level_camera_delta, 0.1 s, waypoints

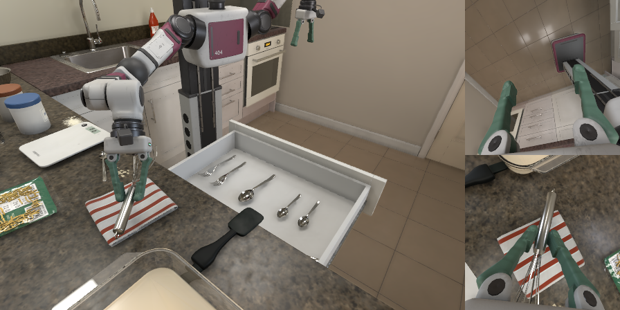R -215 391 418, 4 81 -59, -100 1 -5, 19. L 301 246 1218, 0 100 0, -76 0 -65, 100. Camera 1368, 0 57 82, 100 0 0

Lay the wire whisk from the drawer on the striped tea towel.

R485502488499504501482 L500500501
